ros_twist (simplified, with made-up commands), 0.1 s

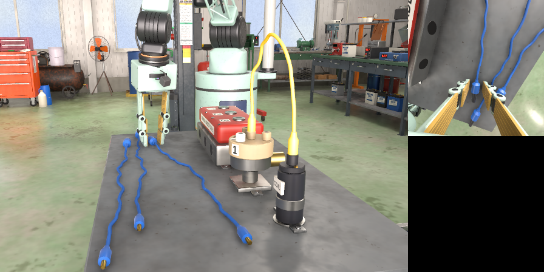R 558 -378 28, -17 -5 -99, 26 -97 0, 41. Camera 1737 -433 331, -95 18 -25, 19 98 -1

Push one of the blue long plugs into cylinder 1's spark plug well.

twist: {linear: {x: -0.007, y: -0.002, z: 0.000}, angular: {x: 0.00, y: 0.00, z: 0.00}}
gripper: {position: 0.001}
